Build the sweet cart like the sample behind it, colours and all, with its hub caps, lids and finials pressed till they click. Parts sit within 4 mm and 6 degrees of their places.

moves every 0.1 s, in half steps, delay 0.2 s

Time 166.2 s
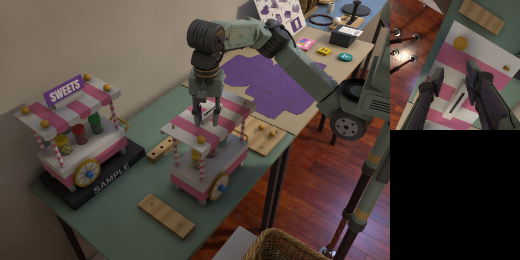C541 R508648439499600500403499523035e559623501

R574498603500510497500
R578504601501508498500
R580510595501508498500
R581520593500508497500
R582528591500506497500
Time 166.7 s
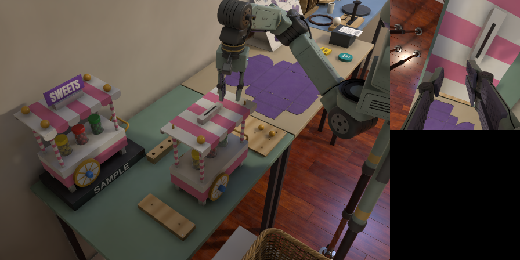C541 R526649463499600500405499530035e581627524

R582538589501506498500e612530556
R580546587501506498500e633516544
R573558583501506498500e630524535
R567570575500504497500e628526521
R556582570500504497500e619528509
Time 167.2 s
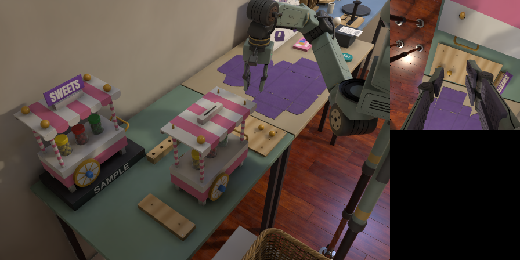C541 R548660487499600500407499536035e612636539

R549592565501504498500e611530504
R539604558501504498500e587546506
R525608550500504500500e573534498
R516614543500504500500e557532497
R510616537e536546504
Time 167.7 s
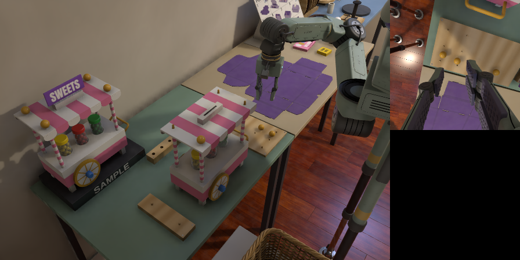C541 R560687504500600500408500539035e640646541

R501614526502502501500
R497602518
R496574509
R498546503
R500522500
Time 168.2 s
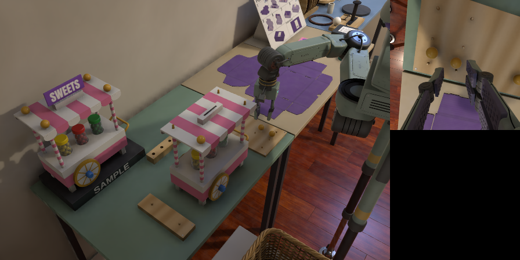C541 R560714510500600500409500540035e645658542

hold
R500500500
hold
R500502500
R499516502
R497530500
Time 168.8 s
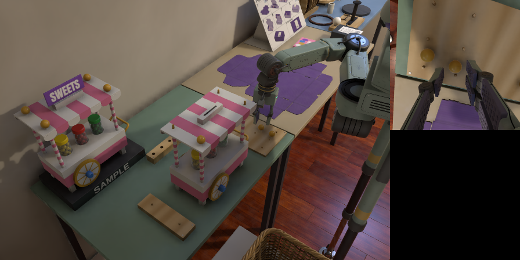C541 R560717510500600500409500540035e645660543

R498536499
R500534500498502499465
R500522500
R500508500500500500500
R500502500
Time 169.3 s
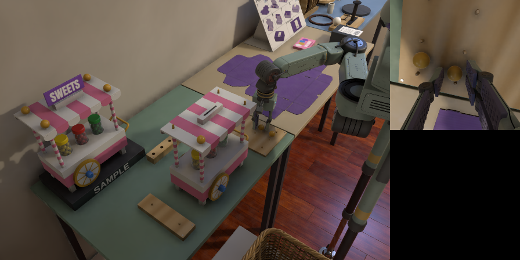C541 R560725511501600499409501541032e644663543

hold
hold
hold
hold
R500484500
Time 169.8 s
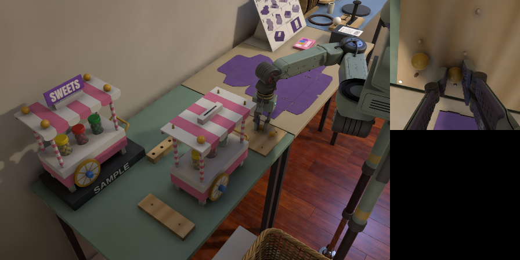C541 R560726510500600500409500541022e644663543

R496462499
R477434498
R455412497
R436402496
R425402495
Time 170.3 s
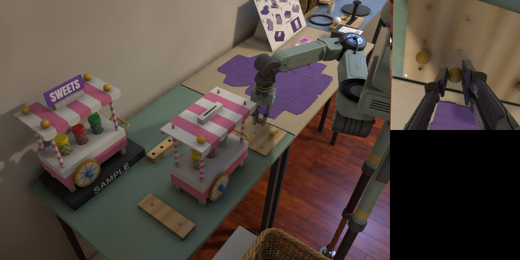C541 R555712510500600500409500541022e639656544

R414406492
R407408489
R405414485
R402416481
R400420475
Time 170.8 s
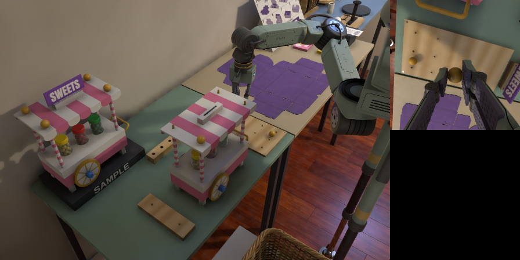C541 R532687508501600499409501541022e614642541

R400426467
R402434459
R401438446
R406446432
R413450420
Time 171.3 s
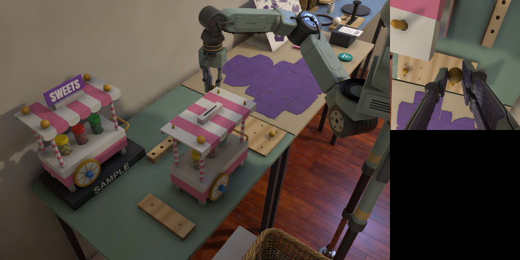C541 R505667497501600499409501541022e585631529

R425458409
R434466400
R443472387
R454478383
R465480378
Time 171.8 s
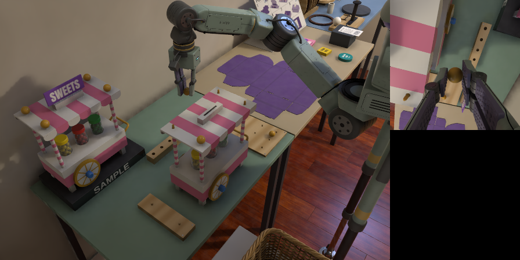C541 R485655471501600500409501541022e562626507

R473482380
R484488389
R491496407
R495502439
R498508472
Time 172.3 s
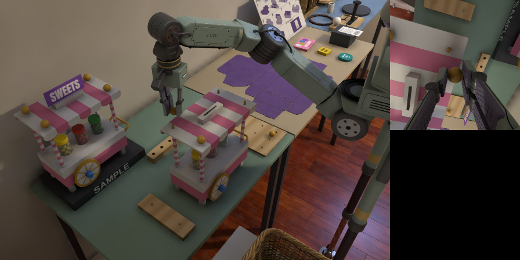C541 R479651441501600500409501541022e549624485

R500508490
hold
R500500500
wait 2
R500504500
R500508500
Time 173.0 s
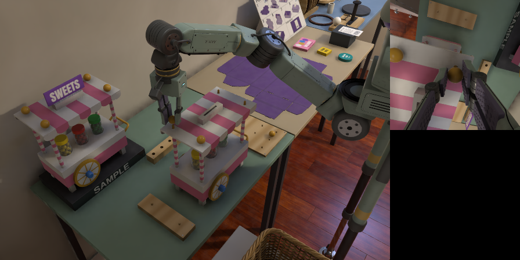C541 R479652437500600500409500541022e548625484

R500512503
R500514503
R500516500
R500516500
R500516500
